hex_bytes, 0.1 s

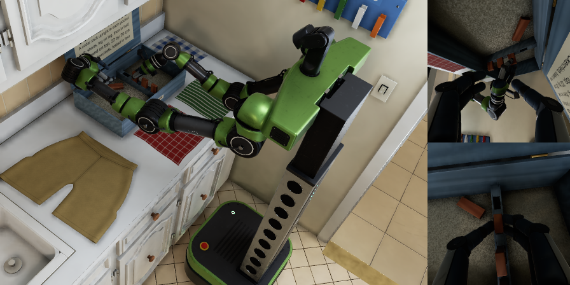R -134 1454 1561, -48 80 35, 58 -1 82, 9, tips 0 -13 145, 12 13 146, -12 13 146. L -238 1334 1420, 59 69 43, -42 -19 89, 43, tips 0 31 145, 12 -30 147, -12 -30 146. Base. Camera 1539, 12 77 63, 99 -15 0

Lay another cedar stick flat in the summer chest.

7F380680E800800800FFF800800800800800800800800800800800800800800800A7C800800800800800800800800800800800800
